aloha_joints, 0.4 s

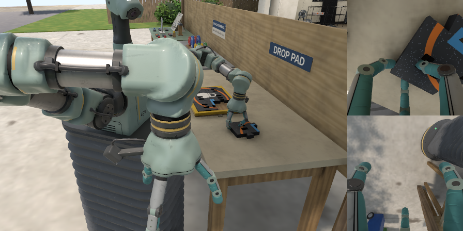R joints -9 123 17 110 -89 102 84, 364 -416 1158, 0 0 -100, 0 100 0, 142, tips 0 -82 147, 71 41 147, -71 41 147. L joints 72 80 -89 115 -125 96 14, 345 436 869, -9 -2 -100, 99 13 -9, 44, tips 0 30 146, 26 -15 146, -26 -16 146. Torso joints 378. Base. Camera 495 -722 1498, -34 83 -45, 93 37 -2
[1.264, 1.402, -1.552, 2.003, -2.181, 1.673, 0.236, 0.31, 0.000, 0.030, 0.146, 0.026, -0.015, 0.146, -0.026, -0.016, 0.146, -0.150, 2.153, 0.301, 1.919, -1.546, 1.784, 1.473, 1.00, 0.000, -0.082, 0.147, 0.071, 0.041, 0.147, -0.071, 0.041, 0.147, 0.378, 0.000, 0.000, 0.000]

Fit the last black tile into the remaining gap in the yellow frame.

[1.337, 1.438, -1.503, 2.024, -2.166, 1.803, 0.219, 0.19, 0.000, 0.017, 0.142, 0.011, -0.006, 0.140, -0.011, -0.006, 0.140, -0.148, 2.152, 0.300, 1.920, -1.546, 1.784, 1.473, 1.00, 0.000, -0.082, 0.147, 0.071, 0.041, 0.147, -0.071, 0.041, 0.147, 0.378, 0.000, 0.000, 0.000]
